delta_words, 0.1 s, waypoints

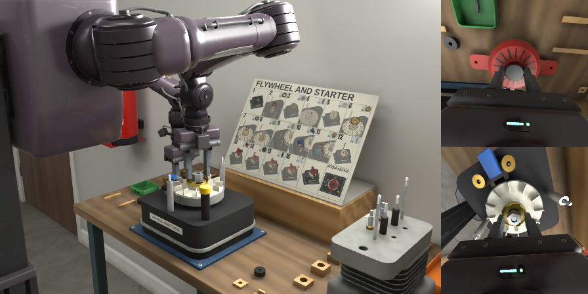R -60 421 1106, 0 100 0, 90 0 43, 42. L -123 542 1362, 0 100 0, 71 0 70, 39. Base. Camera 598, 0 30 95, 100 0 0

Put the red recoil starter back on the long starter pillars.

R near 1 tipaway 0 L left 1 up 52 tipaway 0 close 9 B500501500
